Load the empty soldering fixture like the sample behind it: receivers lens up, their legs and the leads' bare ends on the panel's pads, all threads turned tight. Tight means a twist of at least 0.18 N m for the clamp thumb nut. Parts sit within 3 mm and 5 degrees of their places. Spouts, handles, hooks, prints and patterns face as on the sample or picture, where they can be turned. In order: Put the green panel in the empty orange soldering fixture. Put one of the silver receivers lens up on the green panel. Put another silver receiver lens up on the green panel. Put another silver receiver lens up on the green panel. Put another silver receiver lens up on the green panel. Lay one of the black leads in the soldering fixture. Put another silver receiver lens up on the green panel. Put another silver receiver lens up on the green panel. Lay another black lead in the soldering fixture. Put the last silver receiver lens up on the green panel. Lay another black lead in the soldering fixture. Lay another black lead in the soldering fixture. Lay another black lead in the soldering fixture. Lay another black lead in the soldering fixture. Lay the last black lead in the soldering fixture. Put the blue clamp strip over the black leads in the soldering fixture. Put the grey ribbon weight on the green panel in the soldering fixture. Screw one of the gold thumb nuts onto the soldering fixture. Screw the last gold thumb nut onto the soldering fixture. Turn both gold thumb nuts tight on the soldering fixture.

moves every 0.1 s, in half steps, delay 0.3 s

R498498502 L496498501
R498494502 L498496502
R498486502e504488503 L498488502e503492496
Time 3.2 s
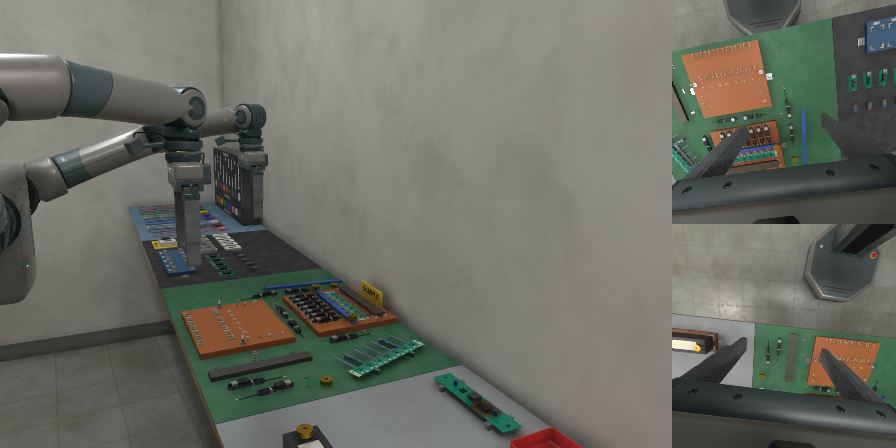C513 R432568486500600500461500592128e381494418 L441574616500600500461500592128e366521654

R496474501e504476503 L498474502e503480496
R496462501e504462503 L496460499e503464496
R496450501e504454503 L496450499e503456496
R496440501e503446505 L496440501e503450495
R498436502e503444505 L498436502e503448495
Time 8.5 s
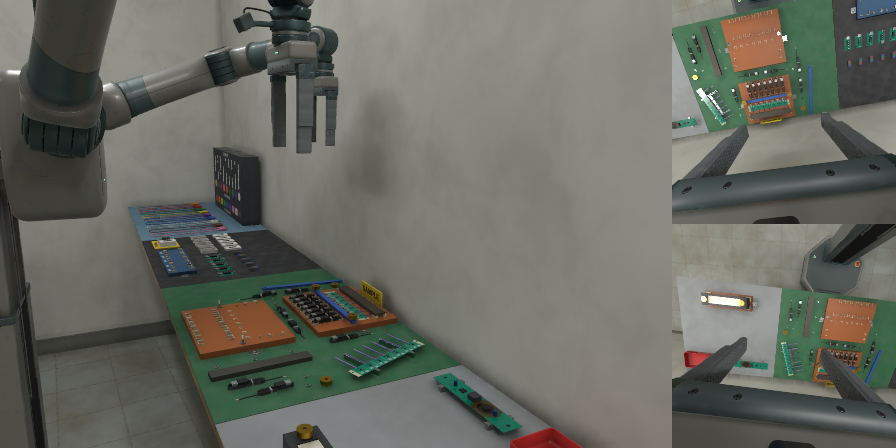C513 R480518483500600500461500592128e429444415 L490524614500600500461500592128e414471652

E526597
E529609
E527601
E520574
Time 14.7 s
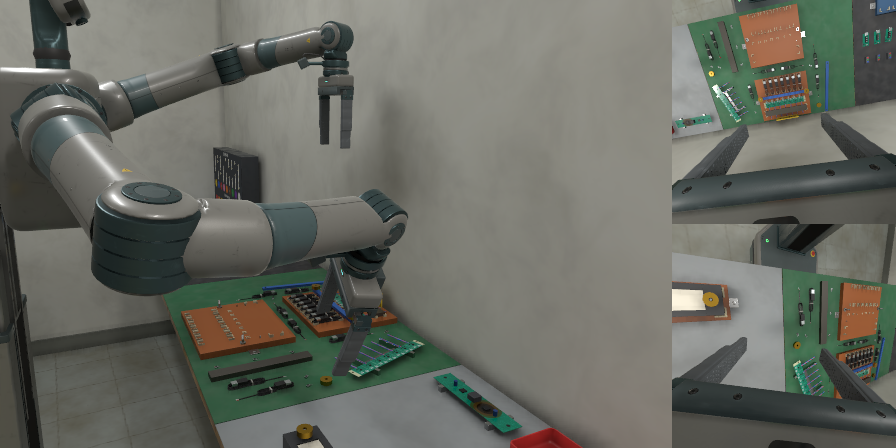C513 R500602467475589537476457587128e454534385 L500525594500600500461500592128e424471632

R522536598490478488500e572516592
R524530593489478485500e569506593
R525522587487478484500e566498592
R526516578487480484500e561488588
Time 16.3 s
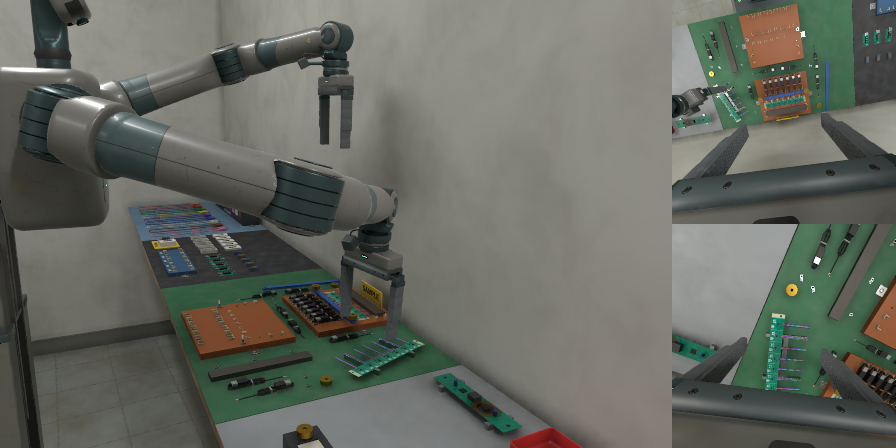C513 R519615514496600503433495574128e488530434 L500525594500600500461500592128e424470632

R500496504499498497500
hold
R497498501
hold
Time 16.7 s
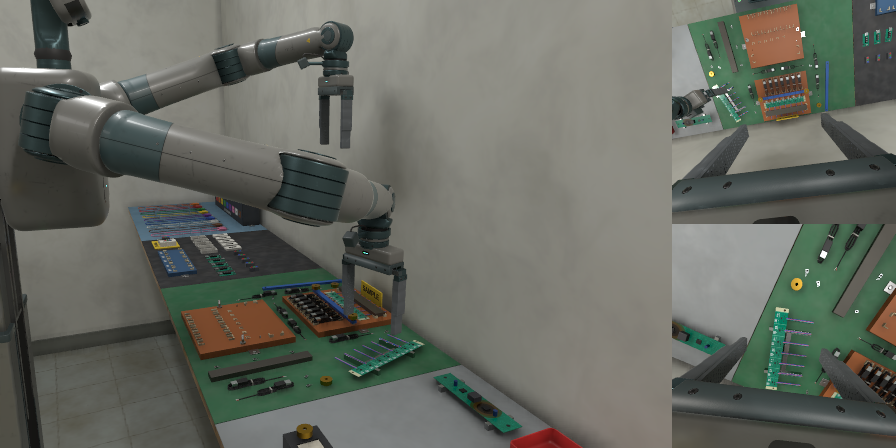C513 R521614515500600500431500572128e489527438 L500525594500600500461500592128e424471632

hold
hold
hold
R496496500
hold
R495494502
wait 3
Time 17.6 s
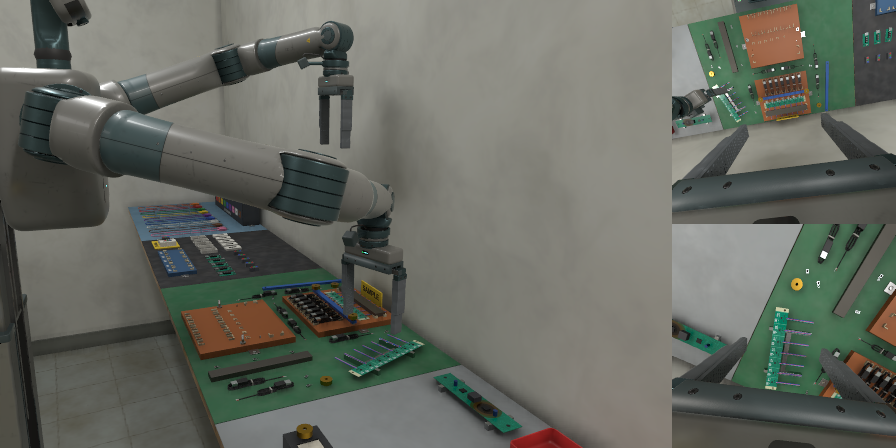C513 R521614515500600500430500572128e490527438 L500525594500600500461500592128e424471632

R504500501497500503460 L492506503500496500460
R511506504493500506460 L487516506500492500460
R524526511489500511460 L480544512500484500460
R532552517485500516460 L472572517500476500460
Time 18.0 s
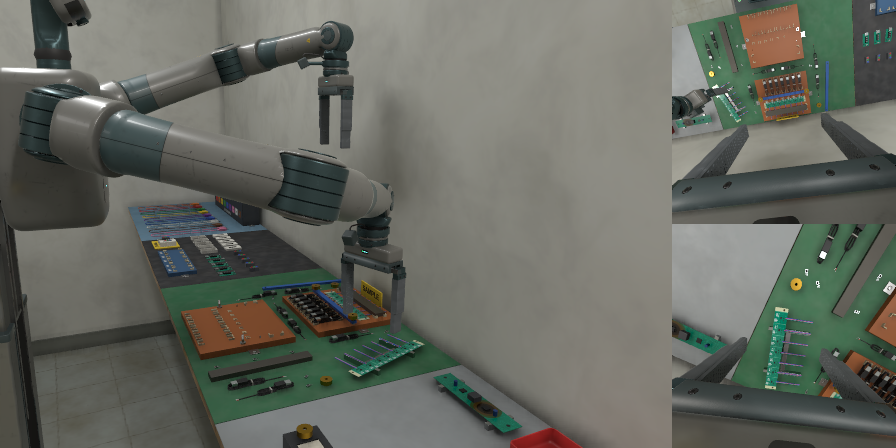C513 R521613516500600500430500572128e490527438 L500525594500600500461500592128e424471632

R532578517483500515460 L461600524500470500460
R527592514487500512483 L453614527498464499470
R514582508492500505500 L444620530498462499500
R506558502 L437618529498460499500e467554558
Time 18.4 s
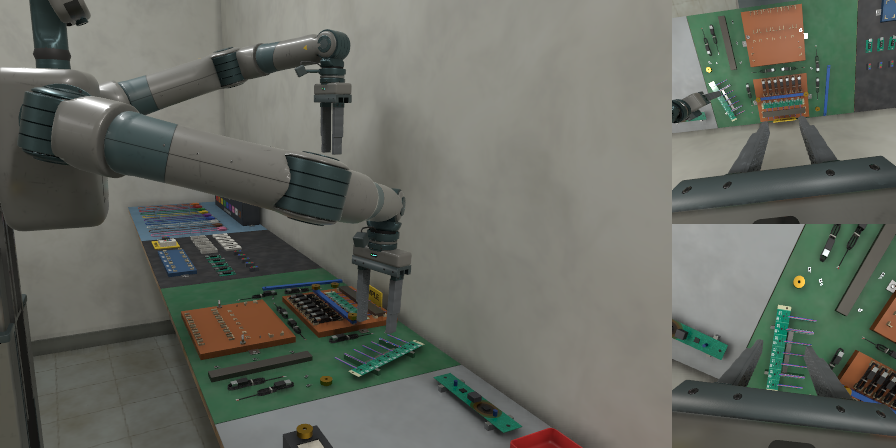C513 R524618517494600494430500572059e491529447 L497531595500600500453500588048e422474636

R500530500 L433618530500462500500e464552555
L435618531500462500500e463556552
R496502499 L436622533500462500500e465558547
L438622534500460500500e466564543
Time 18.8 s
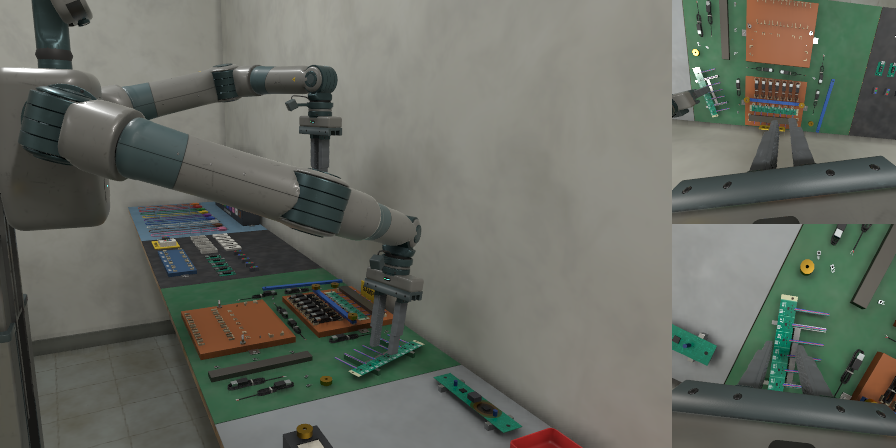C513 R528632519487598488430500572042e490537460 L489553600500600500434500575018e416483647

L438622534500460500500e465566540
L436620533500460500500e464566538
R498498499 L434622532500462500500e460566536
L437620531500462500500e465568529
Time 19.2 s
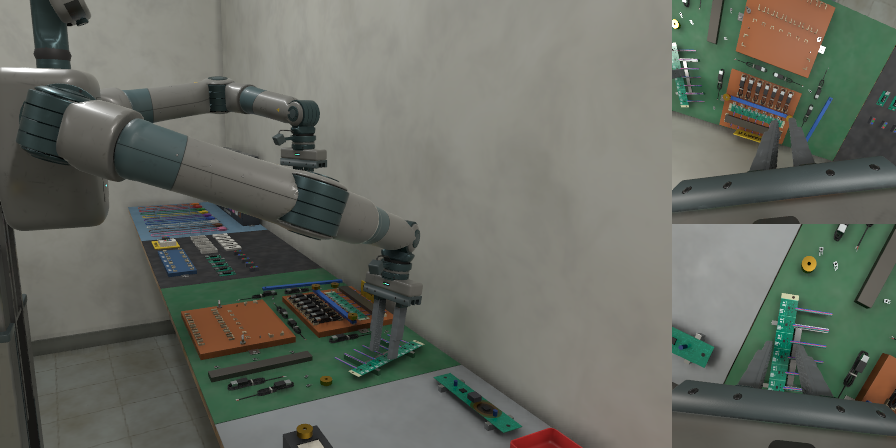C513 R528634519488599488430500572042e490538461 L477574606500600500418500557018e409493656

Re500504511 L439620530500462500500e465568525
L444620530500462500500e465568523
L449620526500462500500e473568515
L458620520500466500500
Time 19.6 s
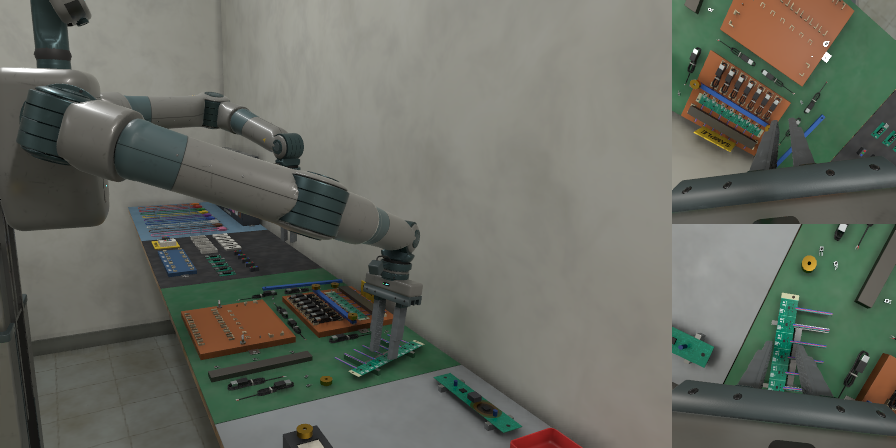C513 R528634519488599488430500572042e490538461 L466596612500600500407500536018e402504663

L468616516500474500500
L479610511501482498500
L488586504501490498500
L493560502
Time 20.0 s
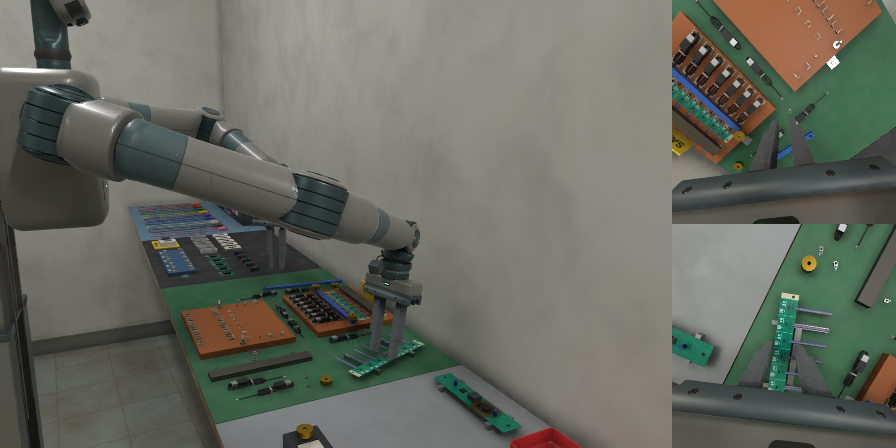C513 R528634519488599488430500572042e490538461 L457621618500600500401500511018e396519666

L496530499
L498512499
hold
hold
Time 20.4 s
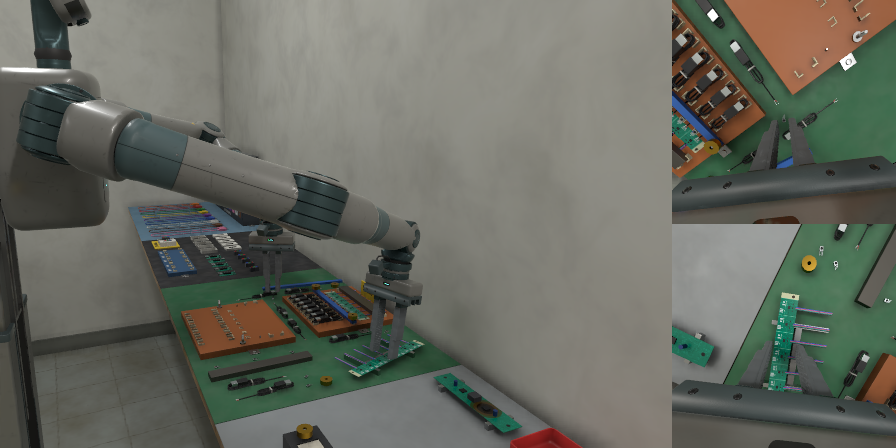C513 R528634519488599488430500572042e490538461 L455635619500600500400500505018e396526665

hold
hold
R499500497 L498504499498498499500
R501502496 L498506499498496499500
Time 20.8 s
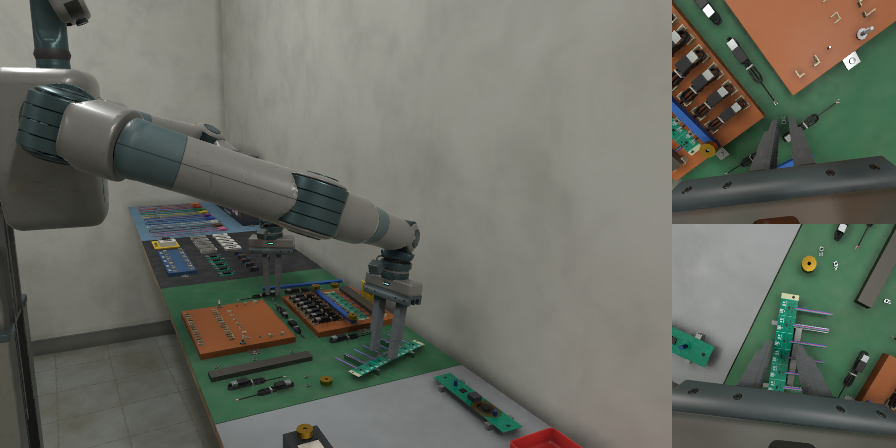C513 R528634519488599488430500572042e490538461 L455636619500600501400500505018e396527665

R501508496 L498512499
R501512498499500502500 L498518499
R501512498 L496522499500498500500
R500508500 L496524500
R500504500
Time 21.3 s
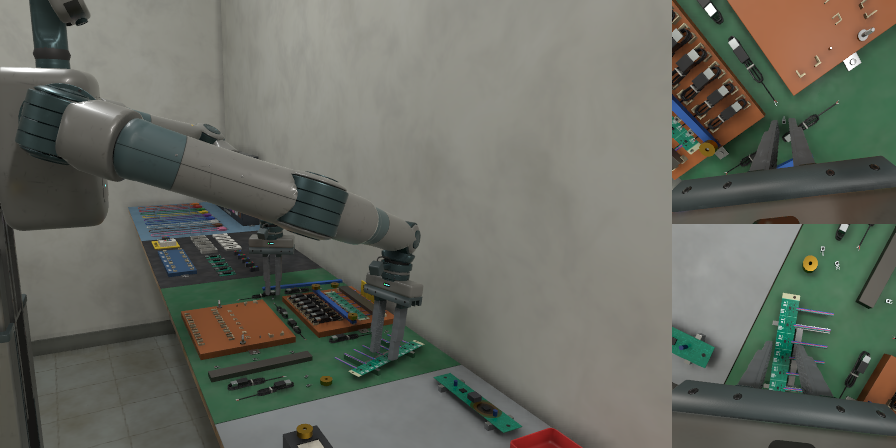C513 R529634518488599488430500572042e490539461 L455636619500600500400500503018e396528665

R499500502500500500460 L493522506498500499482
R499498502500500500460
R499496504500500500467
hold
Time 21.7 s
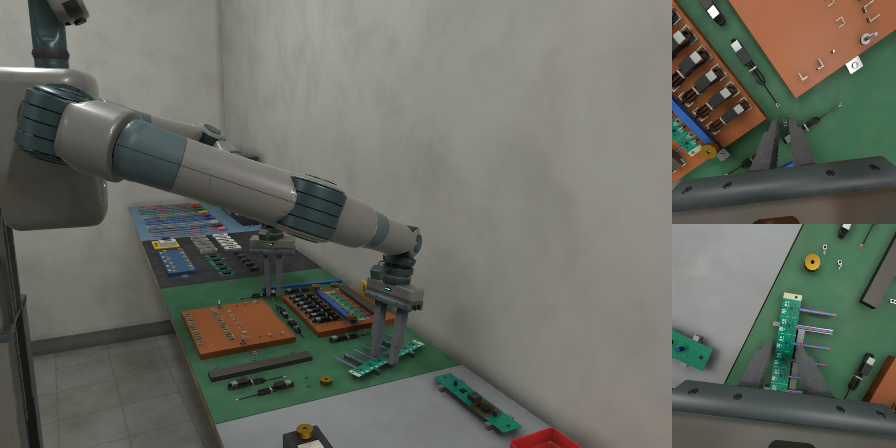C513 R529637518487598488430500572042e490540462 L455637617500600500400500503017e397528664

R498494499 L497502501
R498486499 L497492501
R496472500501502498500 L497476501
R487462506501510498500 L496446500500496500500e499464508
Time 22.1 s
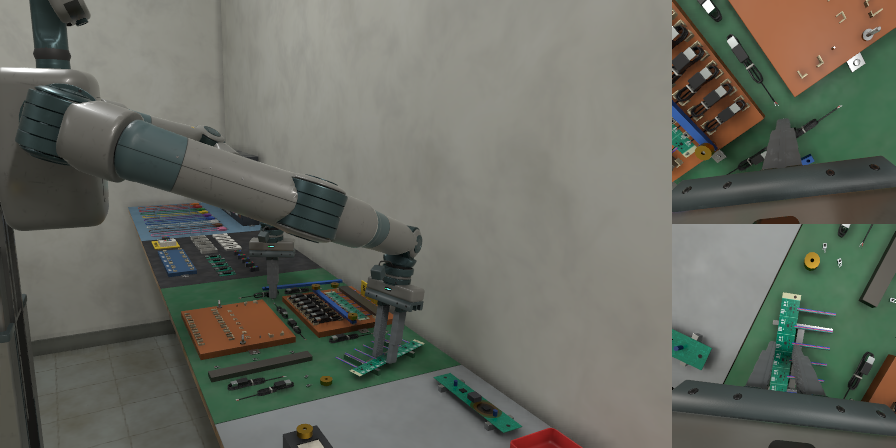C513 R529637519487598488430500572030e490540462 L455639618500600499400500503000e396529664

R472460511500518500500 L494422500500490500500
R450472524499534502500 L485424501500476500500
R427486538499550502500 L475442503500458500500
R403496557500566500500 L465468508500434500500
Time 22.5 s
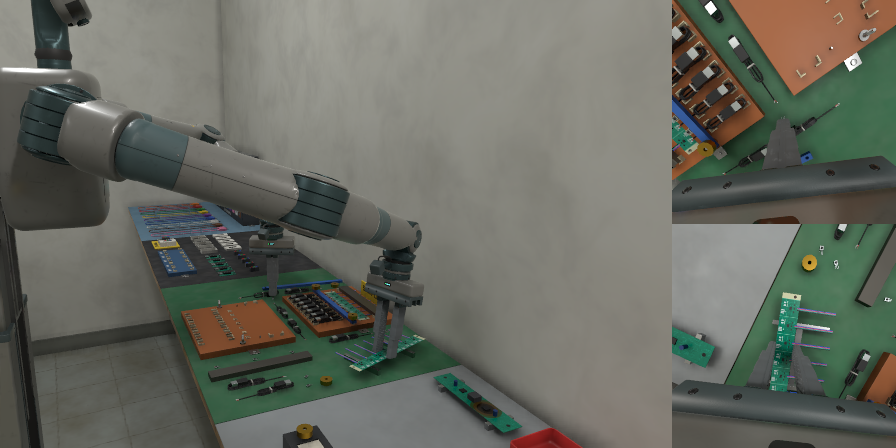C513 R529633519488599488432500573030e490538460 L455636619500600499400500502000e395527665

R382500568500574500500 L455484511500418500500
R365498577502578501500 L442496512500408500500
R358498580501578503500 L433498513500402500500e449512521
R357498582502580501500 L428498513500400500500e444506523
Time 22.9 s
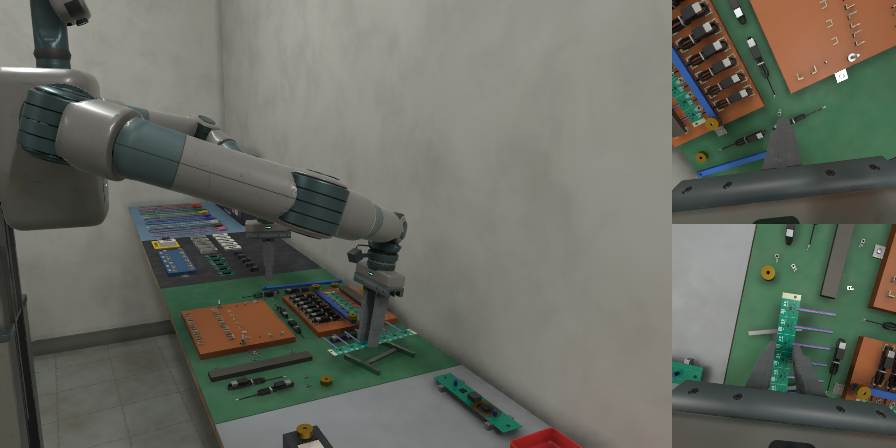C513 R517630525485599492454501589030e490537458 L451625619501600499402500479000e391521669

R356498584501580503500 L428498515499400502500e440510522
R357498582502580501500 L425500516499400502500e436514521
R357498582501580503500 L428500515500400500500
R357500582499580502500 L430500514500400500500
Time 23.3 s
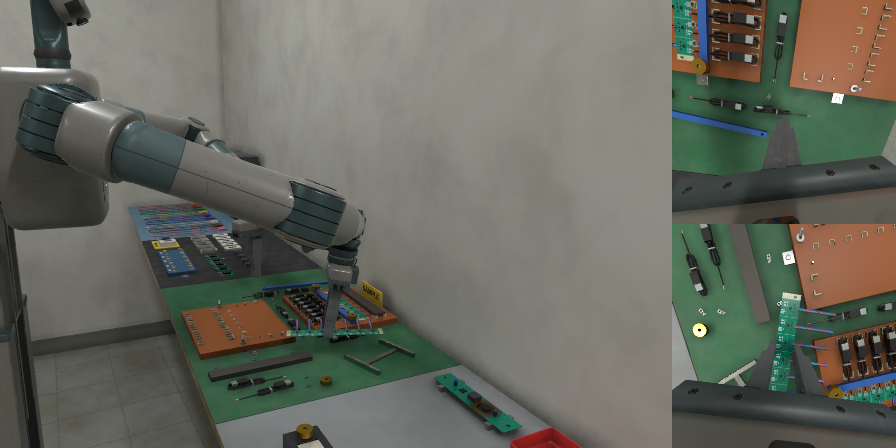C513 R493630539483599500500500600030e489542458 L441624622501600500430500428000e381522673

R361498582499580502500 L437498512500402500500
R371498575500580500500 L444498511501410503500
R384498567502576501500 L456498509502420501500e463504507
R406500554502568501500 L471498504500440500500
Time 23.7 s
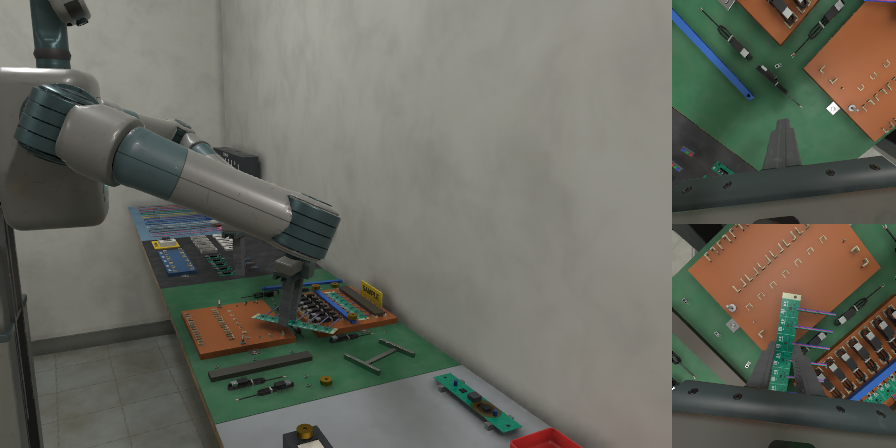C513 R468630554485599508547500588030e486549466 L428624625501600500485500401000e368525677

R431502540502554501500 L480498501500460500500
R455512523500536500500 L490498498500480500500
R474520512500520500500
R488518504
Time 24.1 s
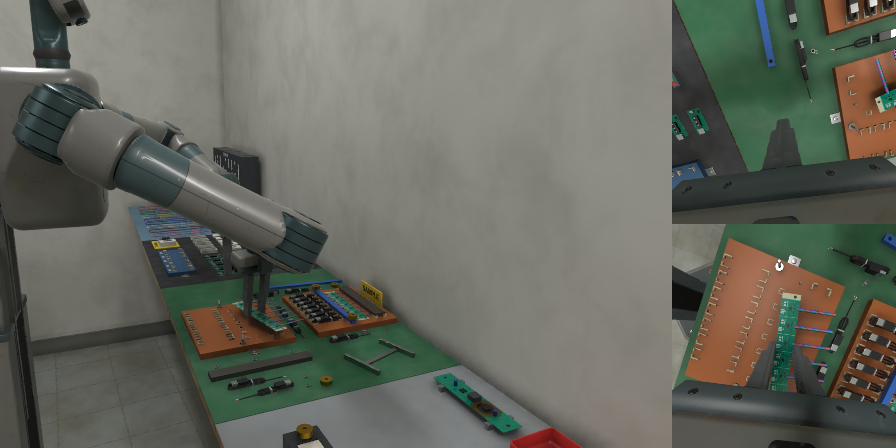C513 R447630567490599514582500558030e481559477 L420624627500600500534500406000e360526679

hold
hold
hold
hold
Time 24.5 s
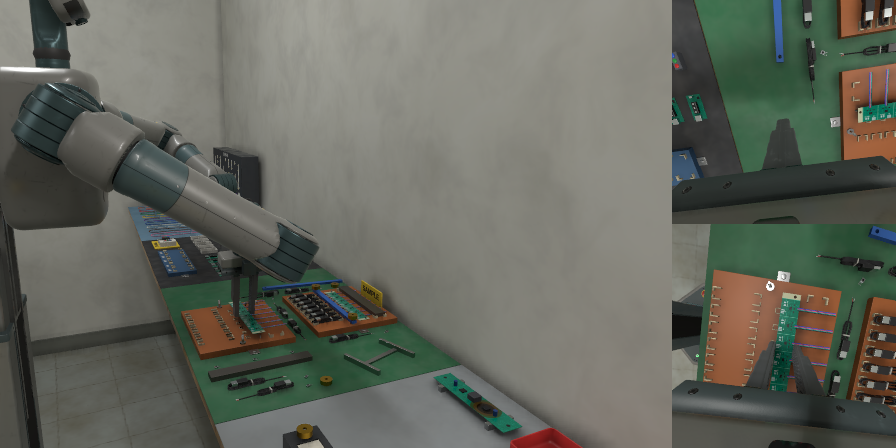C513 R441633571492599515590500543030e477564481 L418624627500600500542500409000e358526679

hold
R501498496
R502498494501502498500 L498496495
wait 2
R499498497500500500500
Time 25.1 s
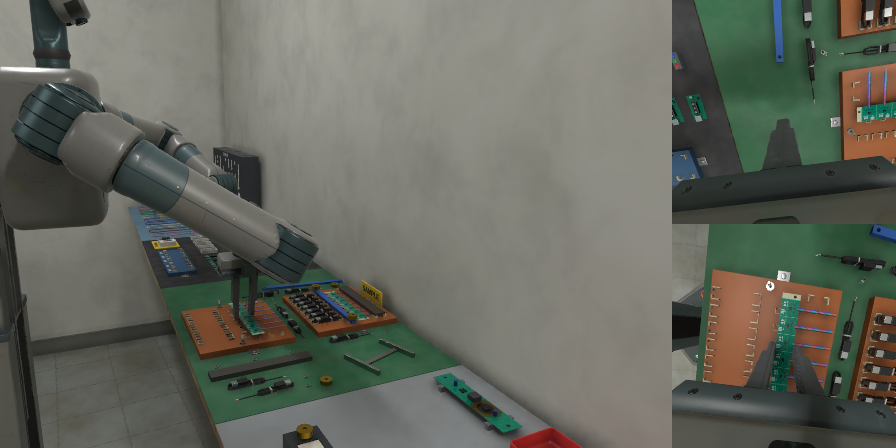C513 R441633571492599515590500543030e477564481 L418624627500600500542500409000e358526679

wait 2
R498500499 L503498497500508500518
R498502499502500501500 L508498497500520500500
R498506499 L520498493500542500500
R500508500 L531498491500562500500
